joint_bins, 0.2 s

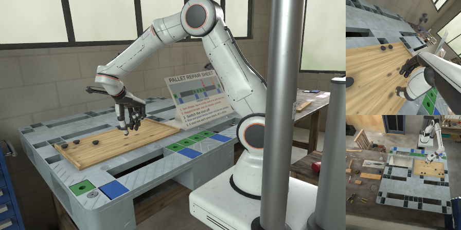R joints -22 22 97 -63 76 83, 649 92 1051, 0 -1 -100, 46 -89 1, 45, tips 21 34 177, 34 99 178, 9 100 178, -14 57 94, -31 56 85. Torso joints 573. Base. Camera -250 589 1396, 73 -62 -28, -66 -75 -6

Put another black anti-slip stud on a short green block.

120 150 96 127 143 118 84 128 128 128 128 128 128 128 128 128 128 128 128 128 128 128 128 128 128 128
